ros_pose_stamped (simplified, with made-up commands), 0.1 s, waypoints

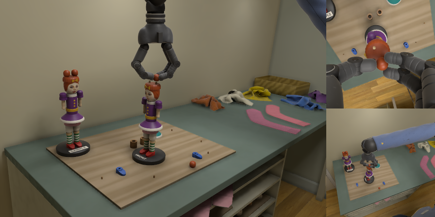R 727 61 298, -3 -6 -100, -69 -72 6, 11, tips 0 -18 158, 15 15 160, -15 16 160. Camera 290 885 488, 42 -86 -30, -89 -46 6
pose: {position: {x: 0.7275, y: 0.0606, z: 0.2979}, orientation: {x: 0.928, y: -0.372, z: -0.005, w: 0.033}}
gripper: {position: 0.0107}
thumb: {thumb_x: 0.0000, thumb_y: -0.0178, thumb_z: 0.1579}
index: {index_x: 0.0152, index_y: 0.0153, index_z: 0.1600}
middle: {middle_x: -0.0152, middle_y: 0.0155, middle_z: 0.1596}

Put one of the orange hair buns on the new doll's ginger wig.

pose: {position: {x: 0.7277, y: 0.0612, z: 0.2931}, orientation: {x: 0.928, y: -0.371, z: -0.004, w: 0.024}}
gripper: {position: 0.0000}
thumb: {thumb_x: 0.0000, thumb_y: -0.0146, thumb_z: 0.1565}
index: {index_x: 0.0152, index_y: 0.0108, index_z: 0.1576}
middle: {middle_x: -0.0152, middle_y: 0.0117, middle_z: 0.1576}
